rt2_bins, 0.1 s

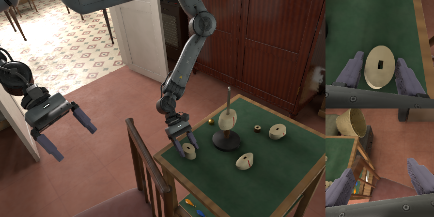R 531 -304 390, 67 30 -68, 41 -91 0, 94. L 444 67 22, 69 3 -72, 4 -100 0, 57. Base. Camera 1032 -280 820, -71 31 -63, 49 86 -12

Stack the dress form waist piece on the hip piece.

0 128 128 128 128 128 128 0 128 128 128 128 128 128 159 128 128 128
